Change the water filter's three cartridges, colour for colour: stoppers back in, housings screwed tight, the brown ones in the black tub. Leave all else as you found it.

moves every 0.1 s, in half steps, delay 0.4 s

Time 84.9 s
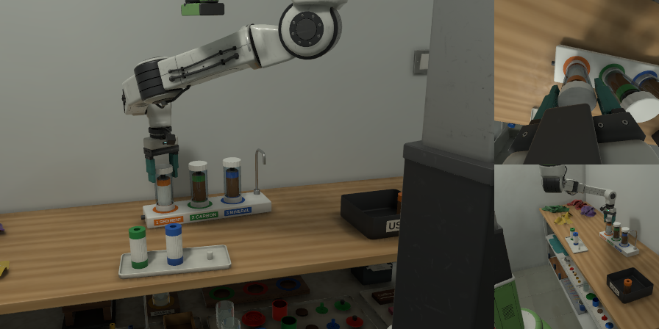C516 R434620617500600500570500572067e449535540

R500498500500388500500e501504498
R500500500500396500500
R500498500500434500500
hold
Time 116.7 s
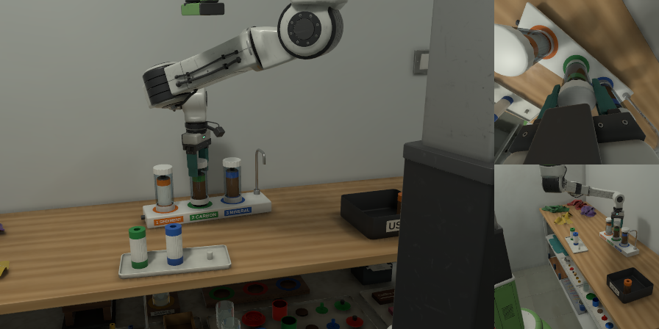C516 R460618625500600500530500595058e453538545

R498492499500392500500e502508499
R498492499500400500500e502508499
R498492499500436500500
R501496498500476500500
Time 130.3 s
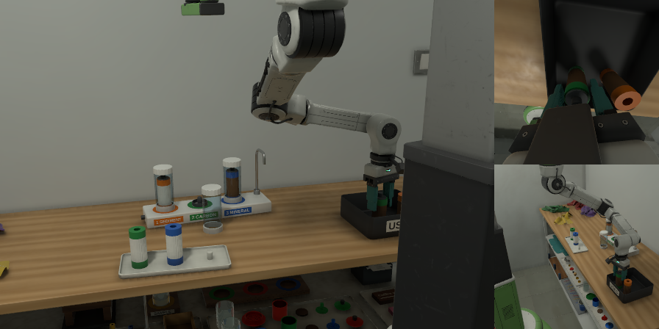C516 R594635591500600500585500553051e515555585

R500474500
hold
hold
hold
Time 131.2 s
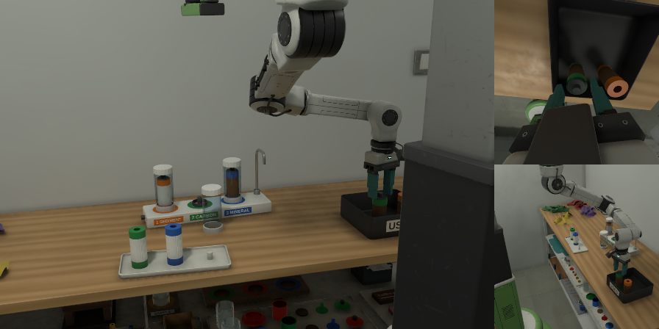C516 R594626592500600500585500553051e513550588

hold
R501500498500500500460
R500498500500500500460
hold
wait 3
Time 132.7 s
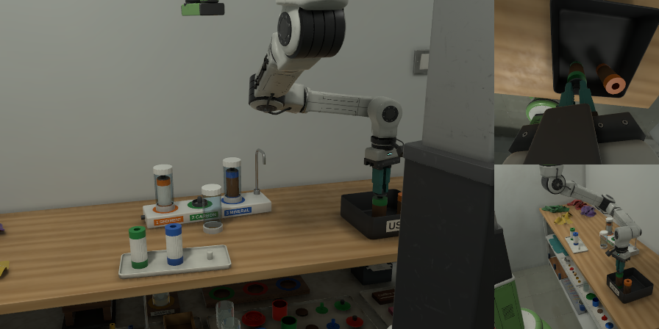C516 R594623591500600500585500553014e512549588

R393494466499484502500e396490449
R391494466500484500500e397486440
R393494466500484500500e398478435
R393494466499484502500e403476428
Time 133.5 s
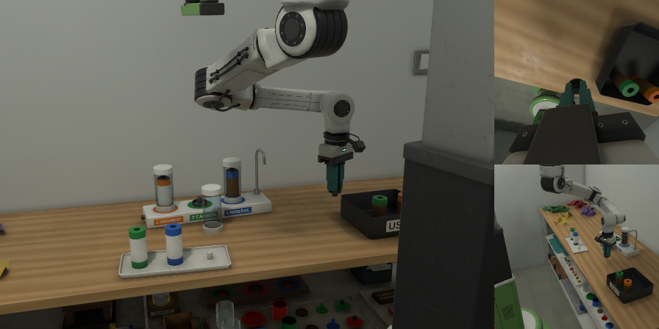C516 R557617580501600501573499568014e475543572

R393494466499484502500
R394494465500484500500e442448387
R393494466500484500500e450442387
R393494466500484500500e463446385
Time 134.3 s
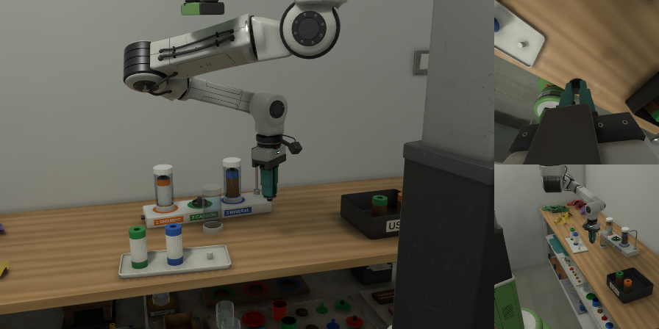C516 R511615565500600500554500584014e443525529

R393494466500484500500e526518376
R393494466500484500500e524502403
R393496468500484500500e518484432
R391494468499484502500e513474448
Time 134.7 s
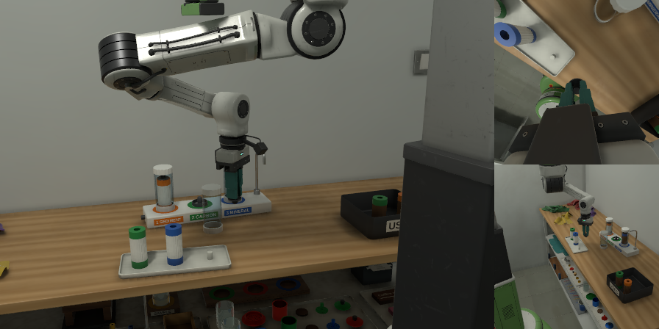C516 R487613558500600500543500590014e440522499

R391494466499484502500e514478454
R393492466500482500500e513484462
R399494468500484500500e510488472
R407496470499484502500e508494479
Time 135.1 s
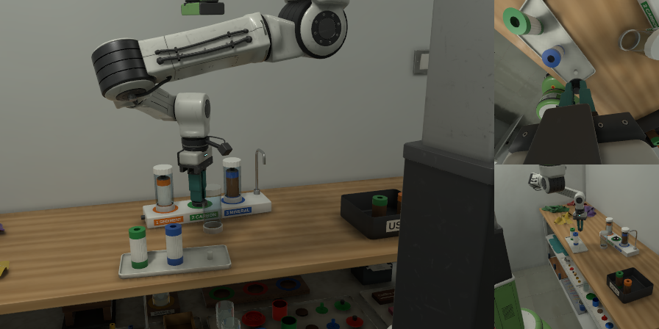C516 R464612551500600500532500595014e445522477

R426496476499488502500e506498485
R450496485500492500500e502496494
R473498492500496500500
hold
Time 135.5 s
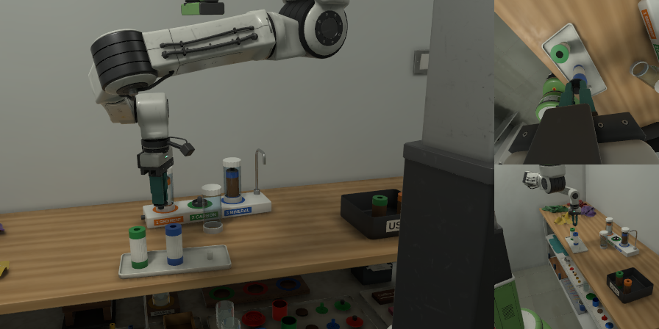C516 R442611544501600500520500598014e448518469

R498498499
hold
hold
hold
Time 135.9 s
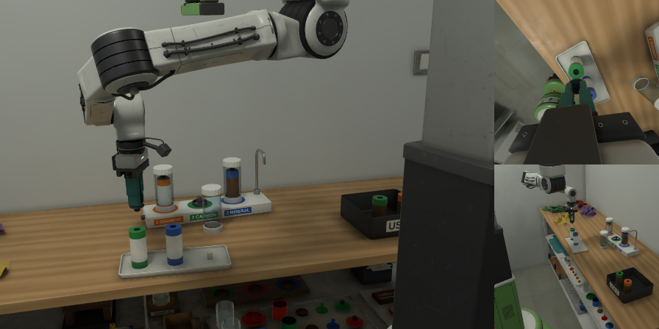C516 R430611540500600500514500599014e448518467

R500500500
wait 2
R500510500
R499522502
R499540502
R499552502
R498548499
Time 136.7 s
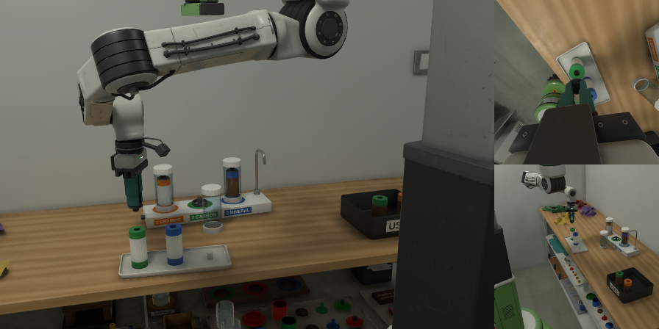C516 R429611540500600500513500599014e448518467

R500536500
R500524500
R500518500
R500512500e499502502
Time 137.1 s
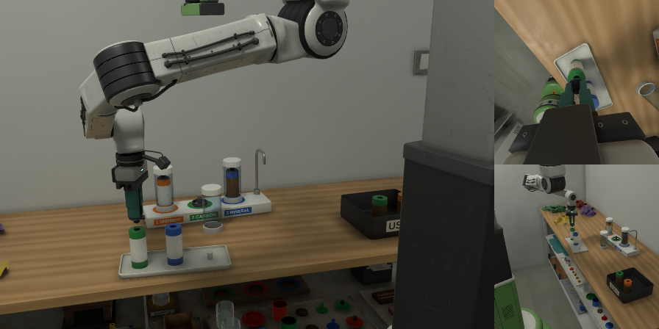C516 R429620540500600500513500599014e448523469

R500510500e499502502
R500506500e500500500
hold
hold
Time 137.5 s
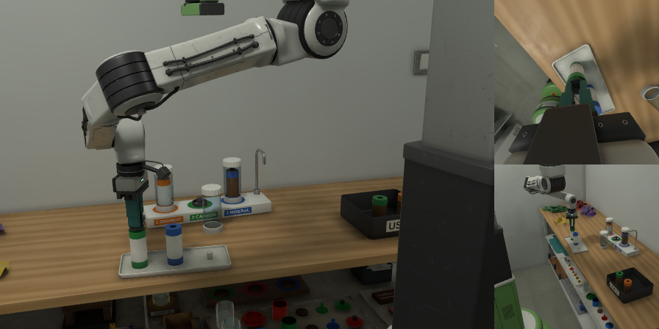C516 R429625540500600500513500599014e449528470

hold
R502500501500500500540
hold
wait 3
R500500500
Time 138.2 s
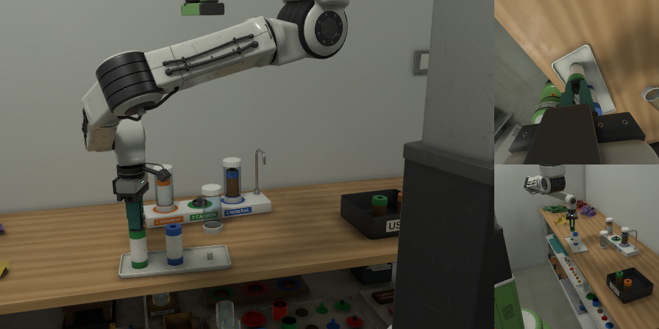C516 R429626540500600500513500599014e449528471

hold
hold
hold
hold
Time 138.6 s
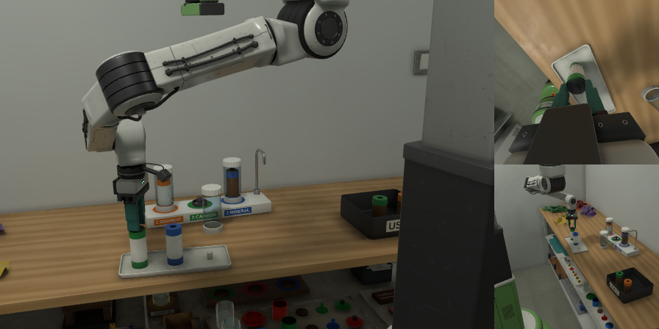C516 R429626540500600500513500599038e449528471

R501504498
R501510498
R502522501
R502534501
R500536500
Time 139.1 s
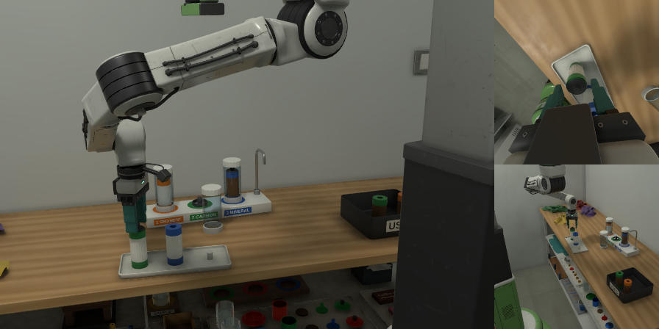C516 R429626540500600500513500599054e449528471

R500528500
R500518500
hold
hold
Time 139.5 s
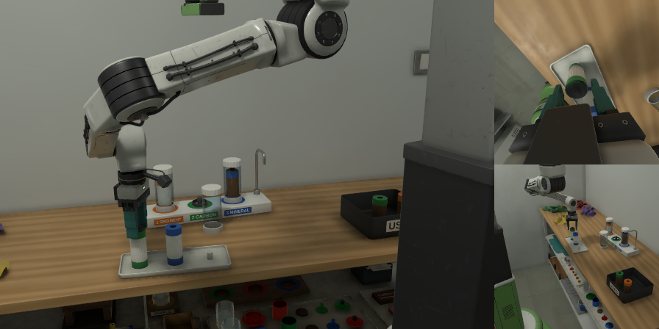C516 R429631540500600500513500599054e449531471

hold
R500498500500500500460
R500498500500500500460
R500500500500500500460
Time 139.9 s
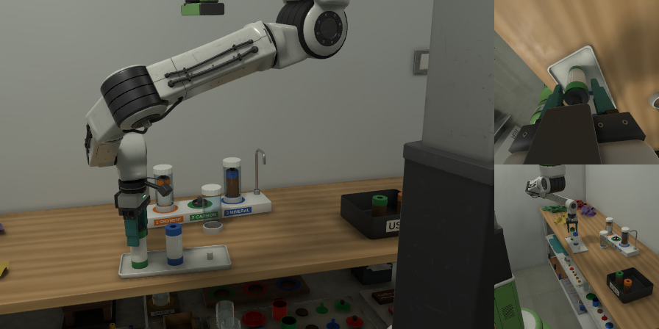C516 R429635540500600500513500599054e450534472

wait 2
R501498498500500500460
R500498500500500500490
R500498500500500500490
R502494501500500500490
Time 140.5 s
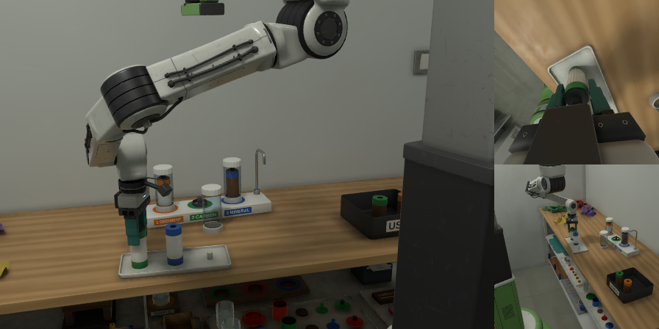C516 R429635540500600500513500599041e450534472

R502482501
R499462502e493470494
R501442504e492460491
R506434521e489460501
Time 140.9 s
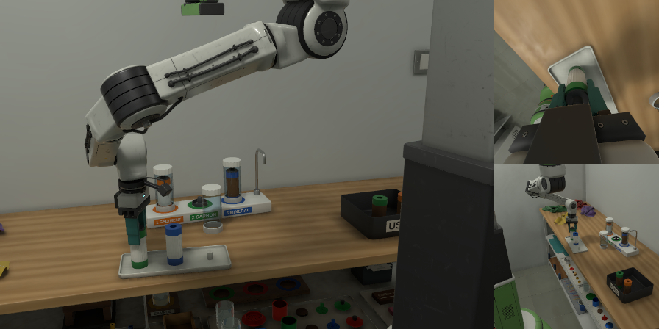C516 R429635540500600500513500599040e450534472

R517442547e483470522
R529458573e477484550
R534474589e475498570
R538486599e478508583
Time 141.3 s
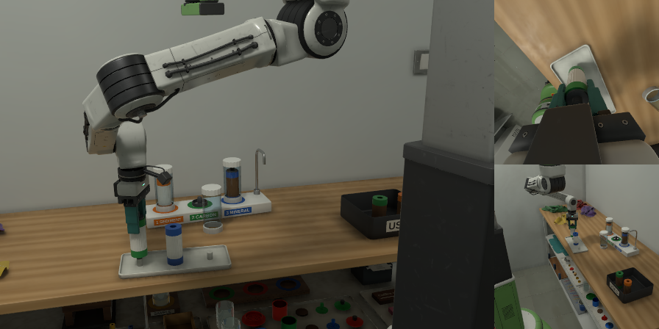C516 R429626541500600500513500599040e449529471

R538492605e480508588
R538492603e485508594
R538490603e491510595
R538490603e496508593
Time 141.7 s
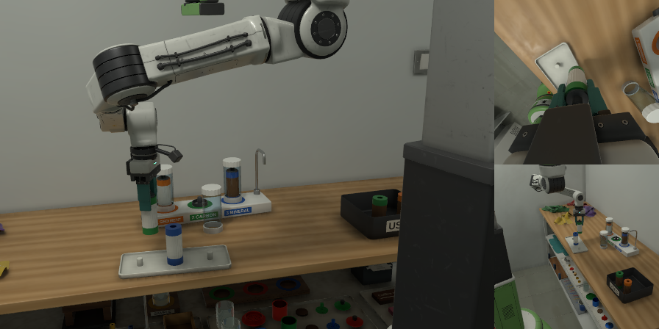C516 R435618557500600500513500599040e444525480

R538492603e501508596
R538492603e507508598
R538490603e512506600
R538490603e518504595
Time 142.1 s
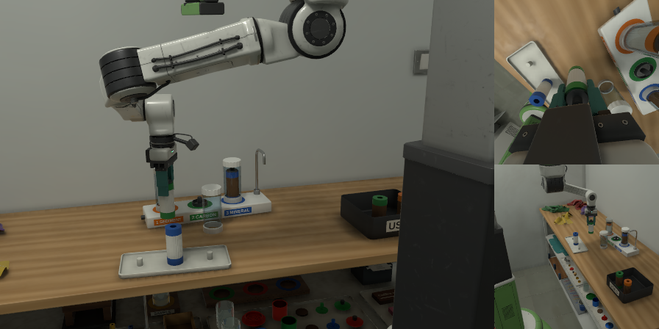C516 R444616580500600499513500599040e441527500

R538492603502500501500e524504597
R536494596
R533494587
R524500566
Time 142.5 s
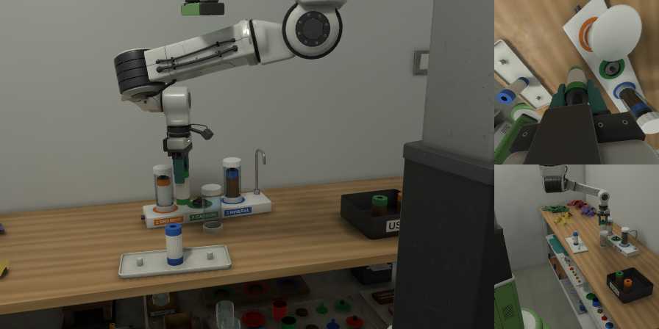C516 R452615602500600499513501599040e442529522

R513508539
R506512516
R501506504
hold
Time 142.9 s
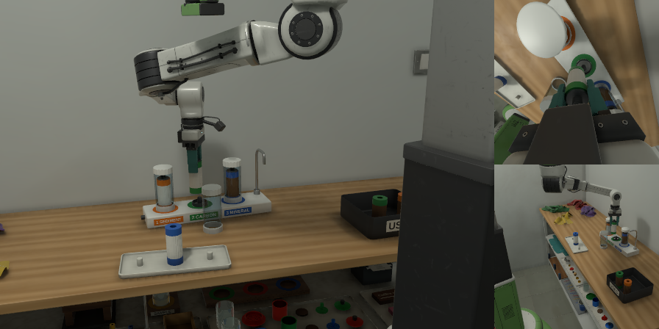C516 R459614621500600500513500599040e448530542

hold
hold
hold
hold
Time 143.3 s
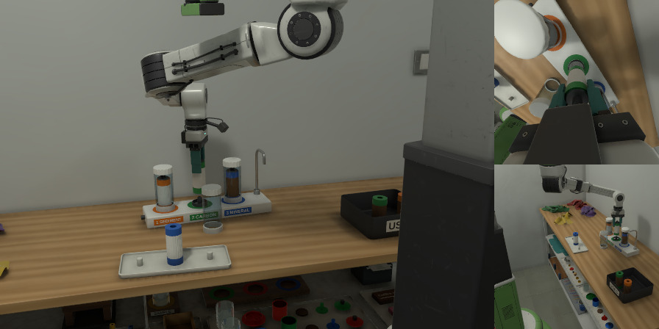C516 R460616625500600500513500599040e451532547

R500508500
R500518500
R502526501
R500530500
R500530500e507510506
R501528498
R501522498
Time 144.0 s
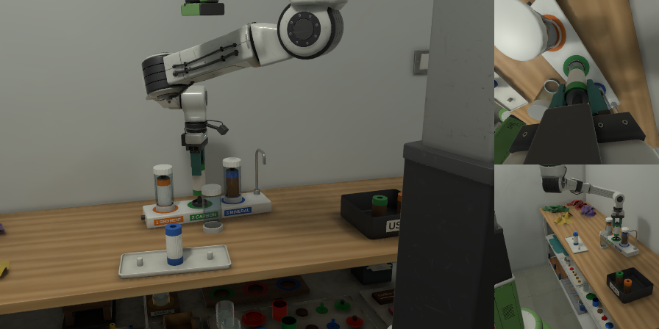C516 R460618625500600500513500599040e452533547

R502518501
R500510500
R500502500
hold
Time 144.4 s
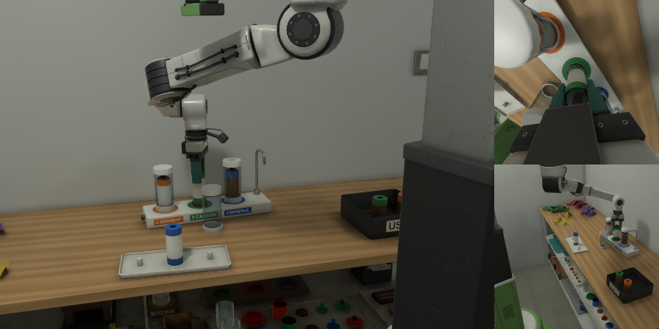C516 R460625625500600500513500599040e453536548

hold
R500500500500500500532
hold
hold
hold
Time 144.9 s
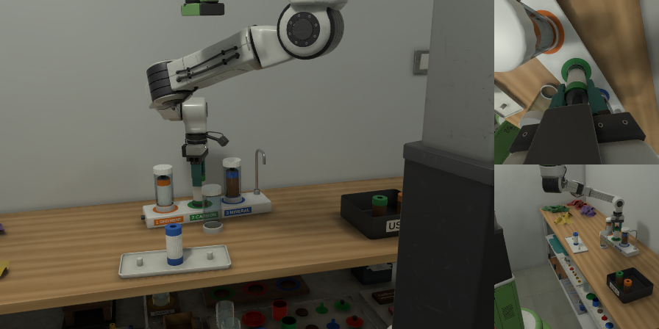C516 R460626625500600500513500599040e454537548

hold
hold
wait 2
R500494500
R501484498
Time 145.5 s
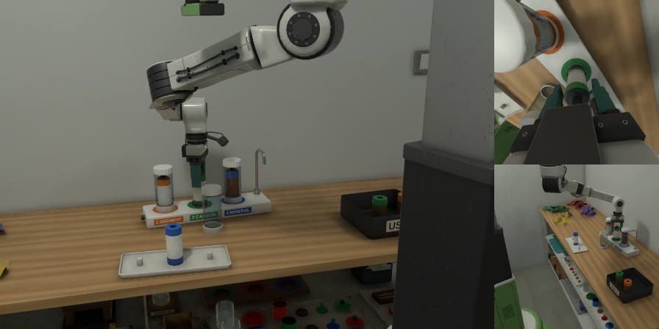C516 R460627625500600500513500599061e454537548

R501466498
R500446500
R501438498
R503446490e484464491
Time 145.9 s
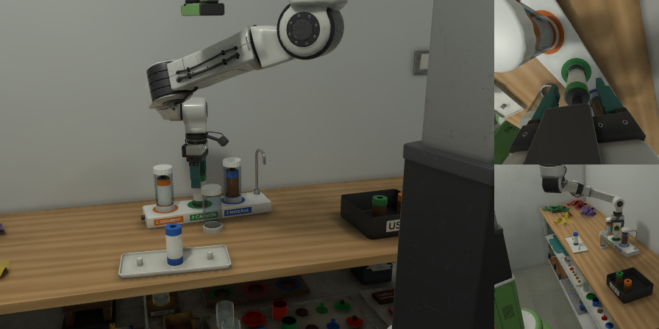C516 R460626625500600500513500599072e454537548

R511462476
R520482454
R529498431
R535504416
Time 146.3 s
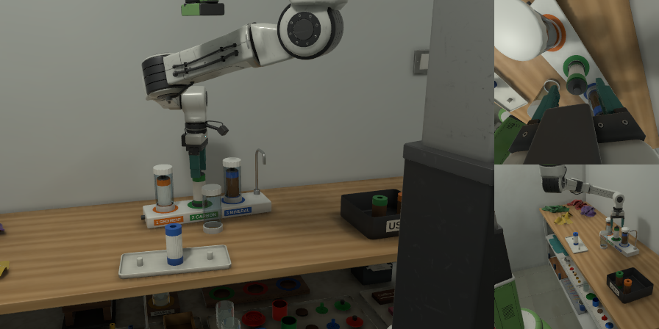C516 R460616625500600500513500599072e451532546

R539506416e479494437
R535506425
R526504441
R516502459
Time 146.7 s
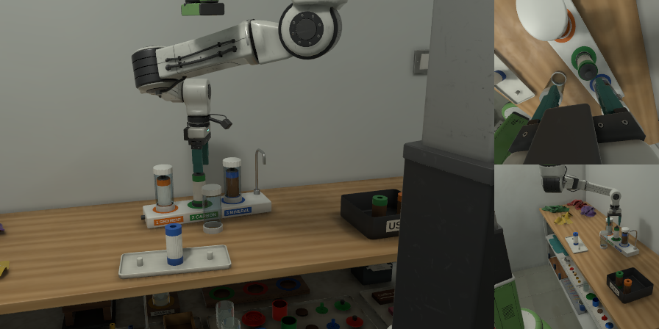C516 R464612616500600500513500599072e447529538

R509500478
hold
R502500499
hold
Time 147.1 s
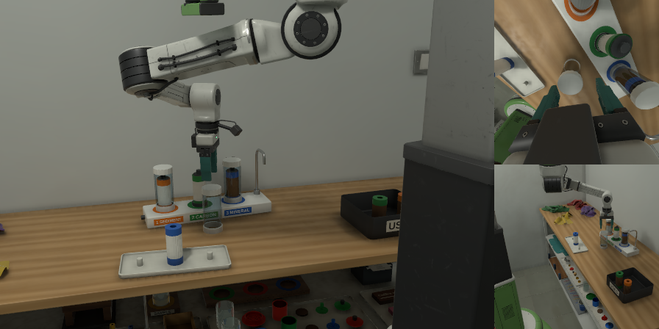C516 R471613601500600501513499599072e443528526

hold
hold
R500508500
R501518498
R501536498
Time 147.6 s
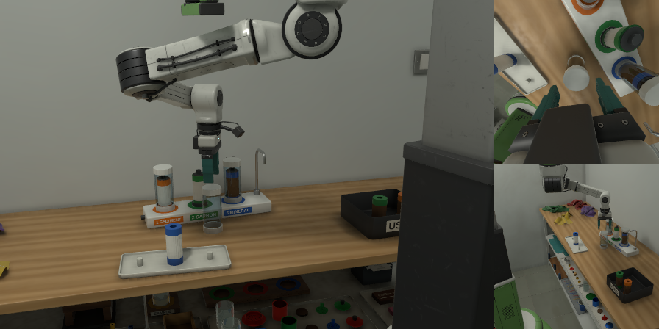C516 R473613597500600500513500599072e443528524

R501550498
R500558500e510530507
R502556501e511526512
R500542500
R501526498
